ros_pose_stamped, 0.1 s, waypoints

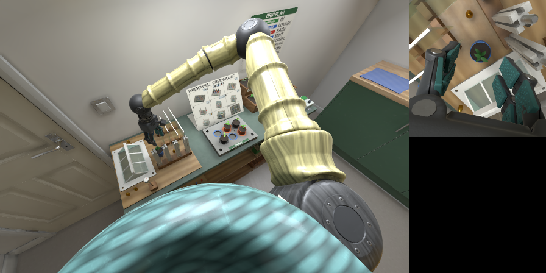R 655 15 1034, -1 0 -100, -68 73 1, 60. Base. Head -25 53. Camera 117 -31 1666, 54 -25 -80, -42 -91 0
pose: {position: {x: 0.6546, y: 0.0148, z: 1.0343}, orientation: {x: 0.368, y: -0.930, z: -0.002, w: 0.004}}
gripper: {position: 0.0605}
base: {forward: 0.0000, left: 0.0000, turn_left: 0.000}
head: {pan: -0.436, tilt: 0.926}

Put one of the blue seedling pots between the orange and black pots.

pose: {position: {x: 0.6528, y: 0.0309, z: 0.9727}, orientation: {x: 0.373, y: -0.928, z: -0.003, w: -0.001}}
head: {pan: -0.433, tilt: 0.925}
